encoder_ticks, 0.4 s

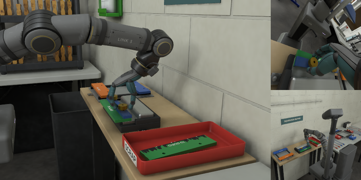R joints 30 62 42 51 -18 109 -147, 494 -68 63, 1 1 -100, -87 49 0, 33, tips 13 16 104, 20 62 105, 5 63 105. Torso joints 527. Base. Camera 245 -834 342, 34 90 -27, 94 -35 0
2389,2753,2530,2624,1847,3292,373,33,13,16,104,20,62,105,5,63,105,527,0,0,2048

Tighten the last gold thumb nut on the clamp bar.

2391,2751,2529,2625,1852,3289,383,14,13,25,104,20,54,105,5,54,105,527,0,0,2048
